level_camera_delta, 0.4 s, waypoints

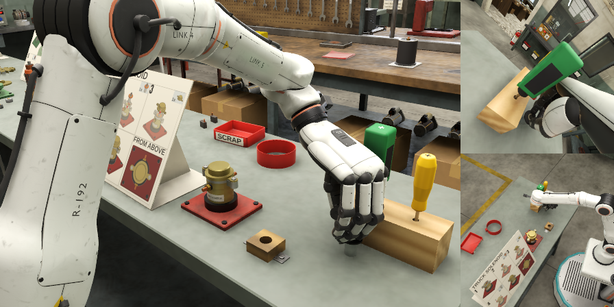R 195 440 627, -4 99 -17, 72 -9 -69, 3, tips 20 54 177, 30 82 179, 6 74 176, -18 73 173, -39 76 155. Base. Camera 499, -2 42 91, 100 4 0

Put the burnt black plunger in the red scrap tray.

R500494500500499500497t503514496i499490496m500501501r500500500l500500500 B500500499
